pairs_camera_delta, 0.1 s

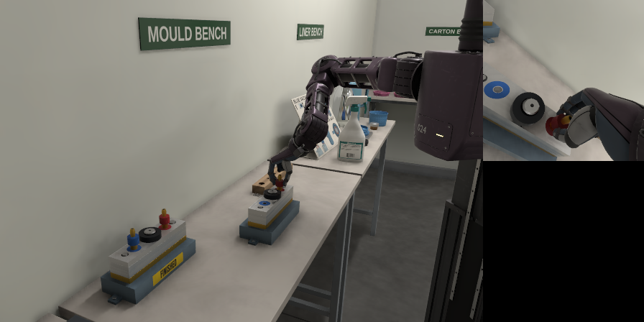R 117 64 1206, 1 94 34, -83 -18 53, 16, tips 10 25 104, 20 55 105, 4 54 105, -8 36 47, -18 35 43. Base. Camera 559, 0 -95 -32

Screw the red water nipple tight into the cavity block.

position x=+1 y=-1 z=+1 rotation rx=+0.4 ry=+1.5 rz=+0.2 grip=-15 thumb thumb_x=+7 thumb_y=+27 thumb_z=-12 index index_x=-2 index_y=-15 index_z=-6 middle middle_x=+0 middle_y=-14 middle_z=-6 ring ring_x=+0 ring_y=+0 ring_z=+0 little little_x=+0 little_y=+0 little_z=+0 | base forward=+0 left=+0 turn_left=+0.0
